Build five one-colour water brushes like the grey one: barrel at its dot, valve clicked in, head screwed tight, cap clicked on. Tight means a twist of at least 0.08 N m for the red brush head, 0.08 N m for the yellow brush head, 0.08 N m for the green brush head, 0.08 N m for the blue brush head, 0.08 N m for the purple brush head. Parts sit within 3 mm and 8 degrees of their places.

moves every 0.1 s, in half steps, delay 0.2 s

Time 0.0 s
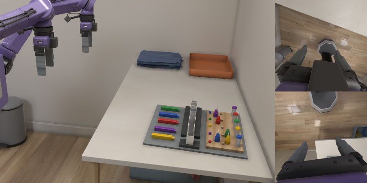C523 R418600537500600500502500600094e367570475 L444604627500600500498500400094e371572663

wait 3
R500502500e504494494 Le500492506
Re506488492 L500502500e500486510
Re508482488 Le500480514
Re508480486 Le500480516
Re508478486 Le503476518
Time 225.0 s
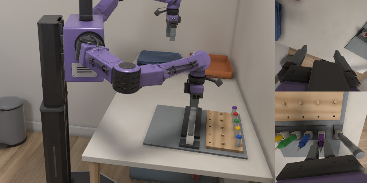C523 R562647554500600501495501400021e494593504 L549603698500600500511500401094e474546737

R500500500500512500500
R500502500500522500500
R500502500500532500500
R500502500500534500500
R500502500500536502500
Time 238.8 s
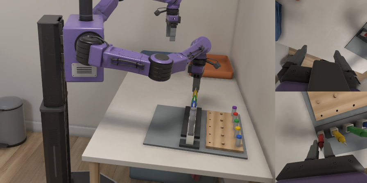C523 R575647614500600500470500405037e524597547 L549603698500600500511500401094e474546737

hold
R498490500500498500500
R498476498500496500500
R498448492500494500500
R498420486500490500500
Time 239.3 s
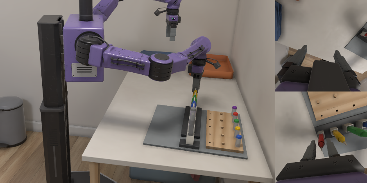C523 R575646614500600500470500405037e524597547 L549604698500600500511500401094e474546737

R495398472500486500500
R491390456500484500500
R486404432500484502500
R481428413500482502500
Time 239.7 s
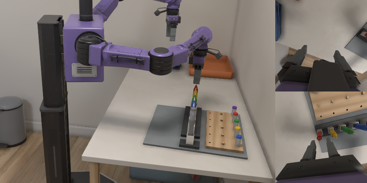C523 R574630610501600500478500403037e524587543 L549604698500600500511500401094e474546737

R481470401500482502500
R479514399500482502500
R481556411500484502500e462532427
R484586430500486502500e466548441 Le500504500
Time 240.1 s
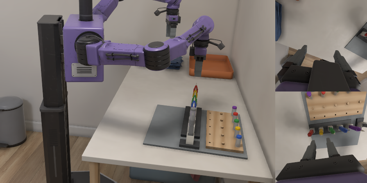C523 R571621596500600501487501401037e520582534 L549603698500600500511500401094e474546737

R489590454500490502500e475548461
R495576476500494500500e483536476
R498548490e494522492
R500524496
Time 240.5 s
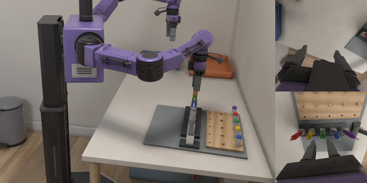C523 R569635585499600501495501400037e514589523 L549603698500600500511500401094e474547737

hold
R498502500
hold
hold
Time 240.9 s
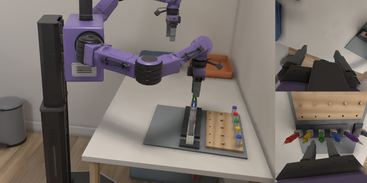C523 R568639584500600501495501400037e512592522 L549604698500600500511500401094e475546737

R500500500
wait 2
R500516500500498500500
R500532500
R498542498
R500536498
R500524498
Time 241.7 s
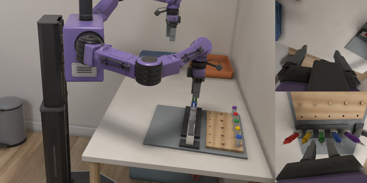C523 R568641584499600501496501400037e512593522 L549603698500600500511500401094e475546737

R500512500
hold
hold
R500500500
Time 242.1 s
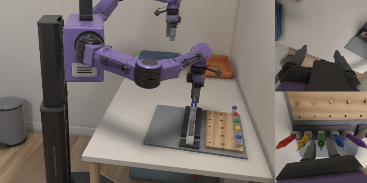C523 R569646584499600501496501400037e512595521 L549603698500600500511500401094e475546737

R500500500498500500464
hold
hold
R500500500
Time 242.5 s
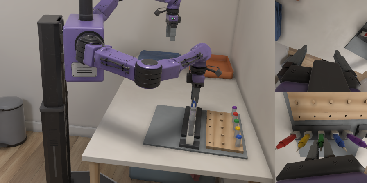C523 R568647584500600500496500400020e512595521 L549603698500600500511500401094e475546737

R500500500500506500500
R500500500500516500500
R500500500500528500500
R500500500500534500500
R500500500500534500500
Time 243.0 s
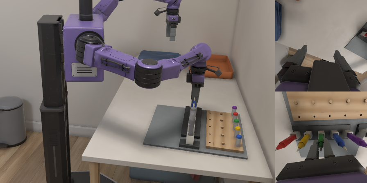C523 R568647584499600500493500400020e512595522 L549603698500600500511500401094e475546737

R500500500500534500500
R500500500500534500500
R500500500500536500500
R500500500500536500500
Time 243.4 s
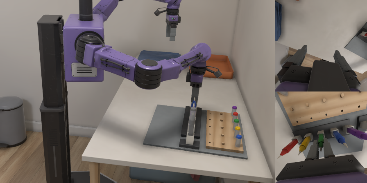C523 R568647584500600500471500404020e512596522 L549603698500600500511500401094e475546737

R498500500500538500500
R498500502500536500500
R500500502500536500500
R500500502500536500500
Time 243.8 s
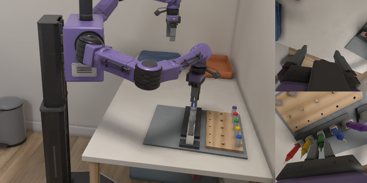C523 R568647584500600500452500412021e512596522 L549603698500600500511500401094e475546737

R500500500500536500500e500514502
R500500500500536500500
R500500500500534500500
R500500500500534500500
